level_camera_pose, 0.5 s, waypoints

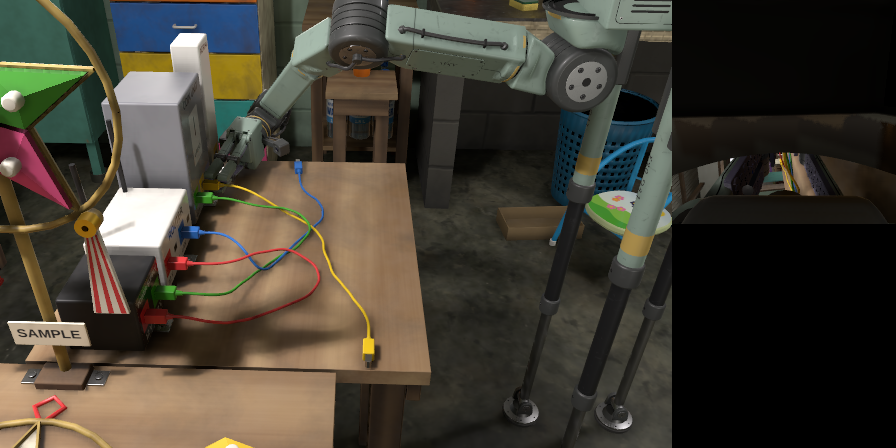R -205 545 968, -28 12 -95, 1 99 12, 14. Base. Camera 1387, 0 55 83, 100 0 0
R449636492472512405501599512014 B500500500

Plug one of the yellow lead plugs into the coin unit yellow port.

R446636492470511405501599511000
